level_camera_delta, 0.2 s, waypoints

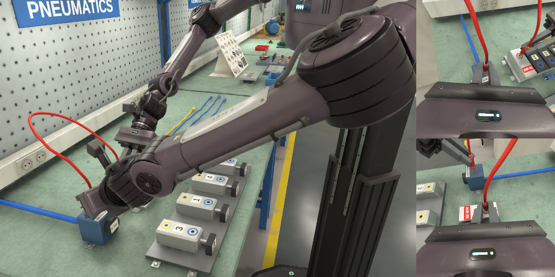R -229 423 682, -31 59 -75, -92 0 38, 12. L -248 404 530, -60 59 54, 67 0 74, 12. Base. Camera 510, 0 43 90, 100 0 0

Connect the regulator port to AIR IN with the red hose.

R502513501500499500488 L502513498500500500488 B500500500
